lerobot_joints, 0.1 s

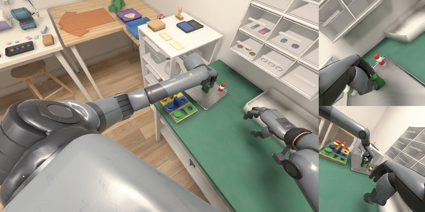R joints -1 54 -22 135 40 -46 11, 494 -144 136, 24 20 -95, 73 60 32, 44, tips 17 17 124, 26 77 125, 6 77 125, -15 77 121. L joints 34 23 -34 83 30 -55 12, 685 80 56, 10 -6 -99, -88 46 -12, 11, tips 17 -32 123, 25 -60 125, 6 -60 125, -13 -40 62. Torso joints 588. Base. Camera 111 37 610, 48 29 -83, 52 -85 0
{"right_j1.pos": -1.2, "right_j2.pos": 53.7, "right_j3.pos": -21.7, "right_j4.pos": 135.1, "right_j5.pos": 40.1, "right_j6.pos": -46.4, "right_j7.pos": 10.9, "right_grip.pos": 46, "right_thumb_x.pos": 16.5, "right_thumb_y.pos": 16.5, "right_thumb_z.pos": 123.6, "right_index_x.pos": 26.3, "right_index_y.pos": 76.7, "right_index_z.pos": 124.7, "right_middle_x.pos": 5.6, "right_middle_y.pos": 77.2, "right_middle_z.pos": 124.7, "right_ring_x.pos": -15.3, "right_ring_y.pos": 76.9, "right_ring_z.pos": 120.8, "left_j1.pos": 34.2, "left_j2.pos": 22.9, "left_j3.pos": -33.7, "left_j4.pos": 82.8, "left_j5.pos": 29.9, "left_j6.pos": -55.0, "left_j7.pos": 12.0, "left_grip.pos": 12, "left_thumb_x.pos": 16.6, "left_thumb_y.pos": -32.5, "left_thumb_z.pos": 123.4, "left_index_x.pos": 24.7, "left_index_y.pos": -60.2, "left_index_z.pos": 124.6, "left_middle_x.pos": 5.6, "left_middle_y.pos": -60.3, "left_middle_z.pos": 124.7, "left_ring_x.pos": -13.2, "left_ring_y.pos": -40.3, "left_ring_z.pos": 62.2, "t1.pos": 587.8, "forward.pos": 0.0, "left.pos": 0.0, "turn_left.pos": 0.0}

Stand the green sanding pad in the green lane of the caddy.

{"right_j1.pos": -1.3, "right_j2.pos": 53.7, "right_j3.pos": -21.7, "right_j4.pos": 135.1, "right_j5.pos": 40.1, "right_j6.pos": -46.4, "right_j7.pos": 10.9, "right_grip.pos": 46, "right_thumb_x.pos": 16.6, "right_thumb_y.pos": 16.3, "right_thumb_z.pos": 123.6, "right_index_x.pos": 25.9, "right_index_y.pos": 76.0, "right_index_z.pos": 124.7, "right_middle_x.pos": 5.6, "right_middle_y.pos": 76.8, "right_middle_z.pos": 124.7, "right_ring_x.pos": -14.9, "right_ring_y.pos": 76.3, "right_ring_z.pos": 120.8, "left_j1.pos": 34.2, "left_j2.pos": 22.9, "left_j3.pos": -33.7, "left_j4.pos": 82.9, "left_j5.pos": 29.9, "left_j6.pos": -55.0, "left_j7.pos": 12.0, "left_grip.pos": 0, "left_thumb_x.pos": 17.6, "left_thumb_y.pos": -42.7, "left_thumb_z.pos": 120.2, "left_index_x.pos": 24.2, "left_index_y.pos": -54.9, "left_index_z.pos": 123.0, "left_middle_x.pos": 5.6, "left_middle_y.pos": -54.6, "left_middle_z.pos": 122.7, "left_ring_x.pos": -13.2, "left_ring_y.pos": -40.3, "left_ring_z.pos": 59.8, "t1.pos": 587.8, "forward.pos": -0.2, "left.pos": 0.0, "turn_left.pos": 0.0}
